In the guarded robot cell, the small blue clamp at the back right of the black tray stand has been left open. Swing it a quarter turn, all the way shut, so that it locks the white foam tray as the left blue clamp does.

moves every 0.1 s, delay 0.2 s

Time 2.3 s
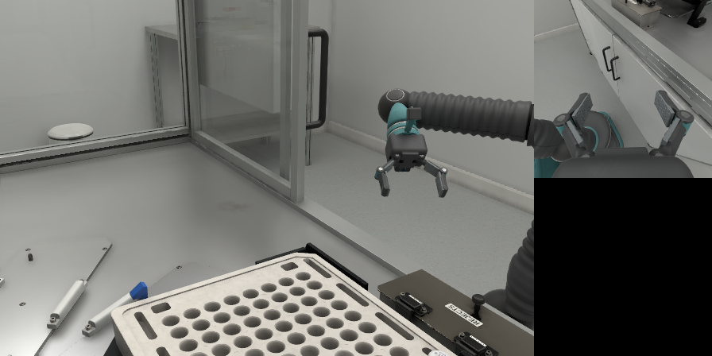C522 R570601484500550413400498498096e655582490

hold
R500498500
R500491500e500491500
R500483500e500482500
R500477500e500477500
R500473500e500478500
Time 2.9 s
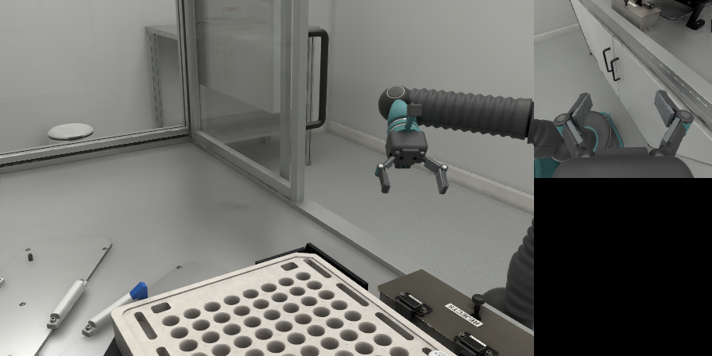C522 R570599484500550413400498499096e655581490

R500474500e499479500
R500479500e500479500
R500480500e500479500
R500479500e500479500
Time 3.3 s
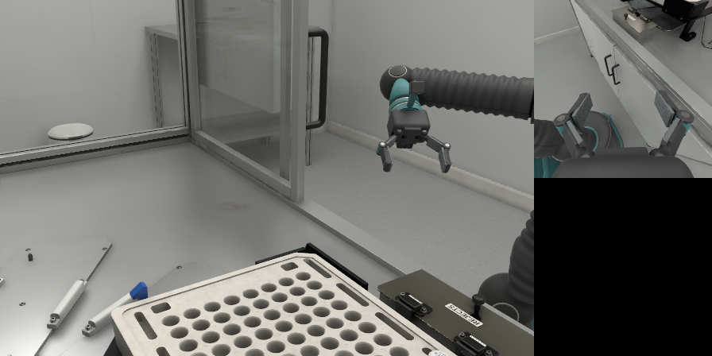C522 R570587485500550413400498499096e655571490

R500482500e500479500
R500488500e501482500
hold
hold
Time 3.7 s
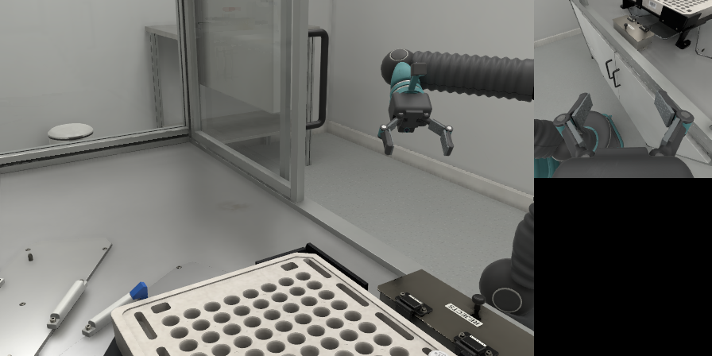C522 R570580484500550413400498498096e655562490

hold
hold
hold
R495499495501502500460
R488497488502504500460
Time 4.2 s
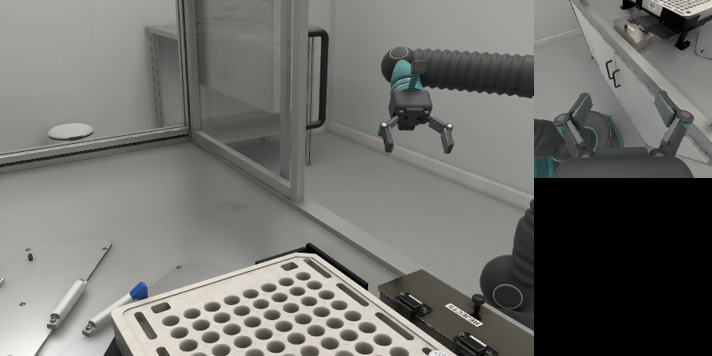C522 R570579484500550413400498498096e655560490

R479495479507507499460
R472494471513511499460
R468494467519512498460
R467494467522512496473
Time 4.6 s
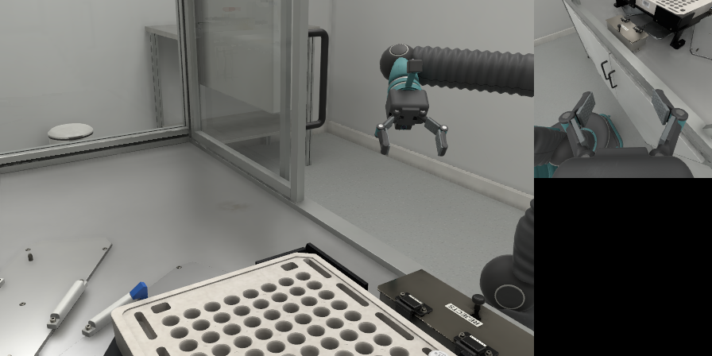C522 R565578480496554416400498504082e656560492

R465494466522513496500
R463493463520513496500
R460492460517514496500
R456493456507514498500
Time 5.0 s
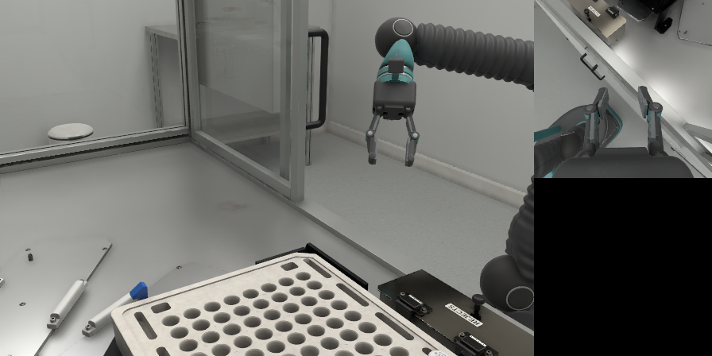C522 R553576467488574434402500518048e652559502

R454493452496514502500
R453495451489514505500
R453496450486513508500
R453497450484513510500
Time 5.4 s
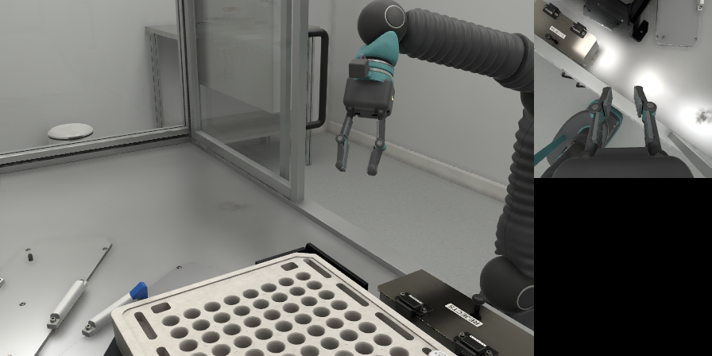C522 R534573447479584451408499539036e633557502

R453498451484512510500
R453499451484511510500
R452501451485511511500
R452502452486510511500
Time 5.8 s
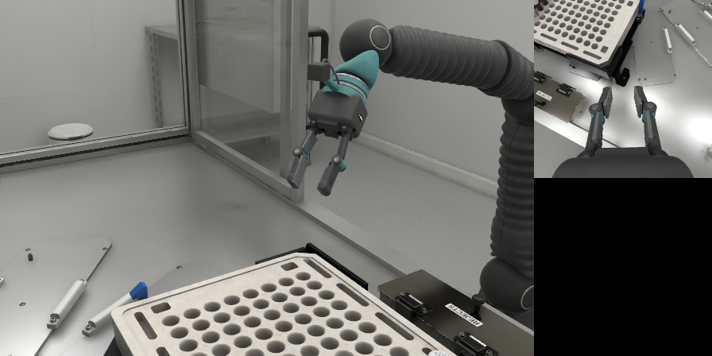C522 R514571425460570441417499556036e622557498

R453503452488510511500
R453504452490509509500
R455505453492508508500
R459506459494507506500
